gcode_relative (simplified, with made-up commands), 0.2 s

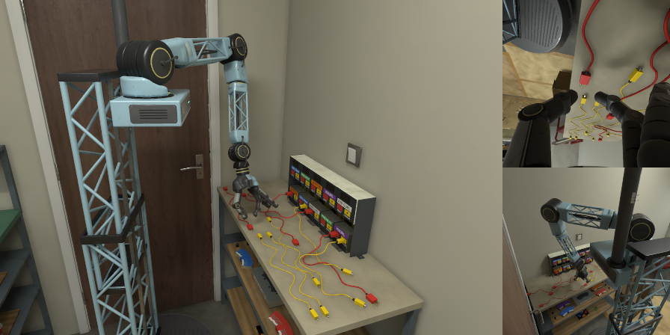R 422 152 74, 15 -35 -93, 92 40 0, 30, tips 0 -28 176, 30 119 162, 0 25 178, -30 122 159. Base. Camera 285 -1076 737, 11 94 -34, 99 -11 2

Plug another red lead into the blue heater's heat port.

G91 G1 X-0.8 Y-0.2 Z-6.5 A-0.1 B0.0 C-0.6 S29.7
